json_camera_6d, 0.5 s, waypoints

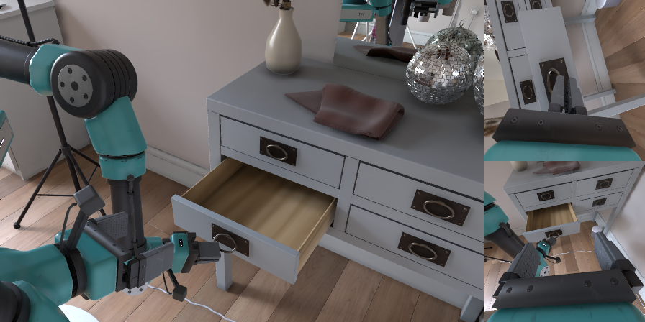R -145 114 578, 63 -17 76, 76 32 -56, 94. L -65 210 929, 93 5 37, -32 63 71, 7. Camera 1290, 0 -81 -58
{"right": {"position": [-0.145, 0.114, 0.578], "rotation": [0.150, -0.931, -0.332, 0.761, 0.323, -0.562], "gripper": 0.094}, "left": {"position": [-0.065, 0.210, 0.929], "rotation": [0.202, 0.773, -0.602, -0.315, 0.633, 0.707], "gripper": 0.007}}

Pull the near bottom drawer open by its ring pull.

{"right": {"position": [-0.145, 0.114, 0.578], "rotation": [0.150, -0.931, -0.332, 0.761, 0.323, -0.562], "gripper": 0.094}, "left": {"position": [-0.087, 0.230, 0.902], "rotation": [0.196, 0.777, -0.598, -0.321, 0.627, 0.710], "gripper": 0.000}}
